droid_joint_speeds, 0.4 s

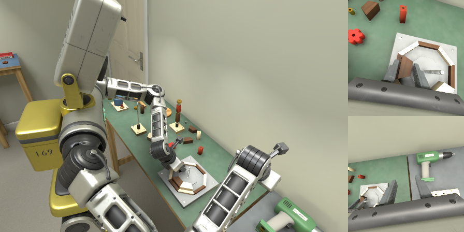R joints 56 55 -28 98 -110 85 4, 550 -316 265, 57 24 -79, 39 -92 0, 46. L joints 77 0 -107 99 -136 95 123, 406 -37 43, 55 17 -82, 29 -96 -1, 37. Torso joints 460. Base. Camera 134 -601 780, 29 75 -59, 95 -32 7

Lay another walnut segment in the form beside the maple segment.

[0.00, 0.00, 0.00, 0.00, 0.00, 0.00, 0.00, 0.58, 0.06, 0.03, 0.07, 0.07, 0.06, 0.06, -0.01, 0.67, 0.000, 0.000, 0.000, 0.000]
